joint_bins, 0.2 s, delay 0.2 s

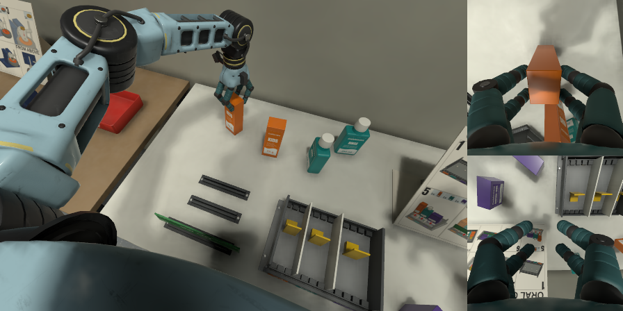R joints 119 89 -100 129 103 -104 -48, 342 -334 1155, 0 0 -100, 0 100 0, 30, tips 19 -23 131, 19 23 131, -19 23 131, -19 -23 131. L joints 94 24 -116 53 -72 73 -3, 609 218 991, 0 0 -100, 88 -48 0, 35, tips 19 24 130, 19 -27 131, -19 -26 131, -19 25 131. Torso joints 797. Base. Head 22 57. Camera 119 25 1484, 50 20 -84, 37 -93 0

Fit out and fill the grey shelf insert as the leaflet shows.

128 128 128 128 128 128 128 69 128 128 128 128 128 128 128 128 128 128 128 128 149 137 122 161 132 132 153 44 128 128 128 128 128 128 128 128 128 128 128 128 128 128 128 128 128 128
